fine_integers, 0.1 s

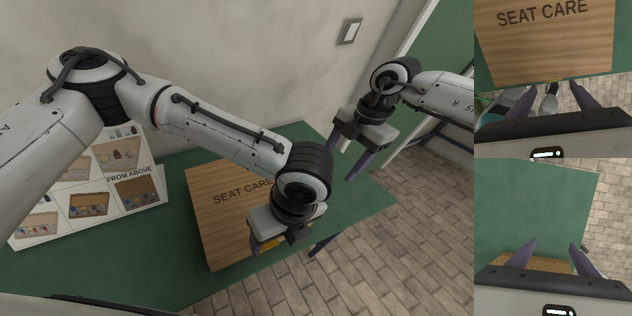R 532 -238 149, 0 0 -100, -86 -51 0, 85. L 296 -52 112, 1 0 -100, 51 -86 0, 85. Base. Head 8 46. Camera 150 12 536, 69 10 -72, 14 -99 0
53158,-23836,14914,-27252,15566,26,8472,29644,-5233,11203,30295,8220,90,8481,0,0,0,1451,8044

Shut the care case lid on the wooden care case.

53155,-23841,14907,-27258,15570,27,8473,28997,-5634,15603,30326,8224,74,8481,-6,-3,-3,1439,8044
